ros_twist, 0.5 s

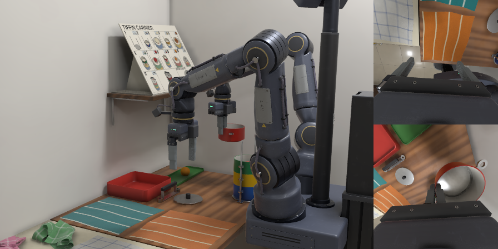R 430 -258 243, 0 -1 -100, -42 -91 1, 3. L 339 236 247, 0 0 -100, 0 -100 0, 110. Base. Camera -339 1480 625, 46 -87 -18, -88 -47 1

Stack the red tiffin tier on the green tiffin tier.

right_twist: {linear: {x: -0.026, y: 0.123, z: 0.022}, angular: {x: 0.00, y: 0.00, z: -0.61}}
right_gripper: {position: 0.000}
left_twist: {linear: {x: 0.000, y: 0.001, z: 0.000}, angular: {x: 0.00, y: 0.00, z: 0.00}}
left_gripper: {position: 0.110}
cmd_vel: {linear: {x: 0.000, y: 0.000}, angular: {z: 0.000}}
